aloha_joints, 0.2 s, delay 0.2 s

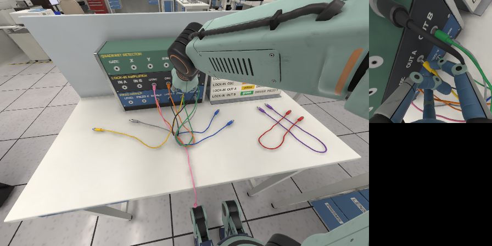R joints -25 -7 101 -36 39 -133, 541 136 993, 67 -3 -75, -74 3 -67, 18, tips 0 29 108, 11 1 143, -12 1 143. Torso joints 36. Base. Head -9 49. Camera 96 198 1276, 65 -10 -75, -15 -99 0
[-0.438, -0.124, 1.764, -0.636, 0.689, -2.329, 0.13, 0.000, 0.029, 0.108, 0.011, 0.001, 0.143, -0.012, 0.001, 0.143, 0.036, 0.000, 0.000, 0.000, -0.150, 0.851]

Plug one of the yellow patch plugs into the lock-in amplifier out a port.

[-0.433, -0.117, 1.755, -0.630, 0.686, -2.338, 0.02, 0.000, 0.029, 0.109, -0.007, -0.003, 0.133, 0.006, -0.002, 0.134, 0.036, 0.000, 0.000, 0.000, -0.153, 0.851]
